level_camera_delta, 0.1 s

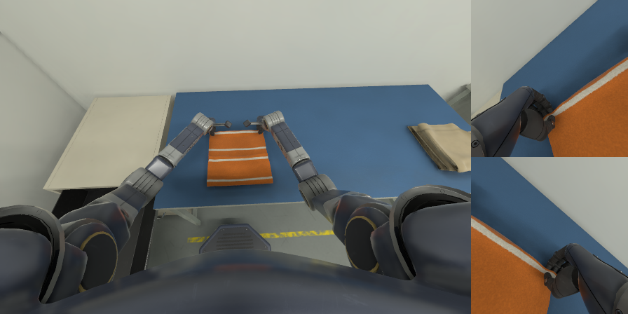R 130 680 542, 0 100 0, -4 0 100, 2, tips 16 44 119, 20 60 123, 4 62 123, -12 64 122, -28 67 109. L -120 679 529, 0 100 0, 4 0 -100, 2, tips 17 -44 119, 20 -60 123, 4 -62 123, -12 -65 122, -28 -67 110. Base. Head -3 60. Camera 904, 0 87 49, 100 0 0

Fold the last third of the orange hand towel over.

R501501498500500500498t502516493i500489496m501494499r500497500l500497500 L499499498500500500498t502484493i500513496m500505499r500503500l500504500 B500500500
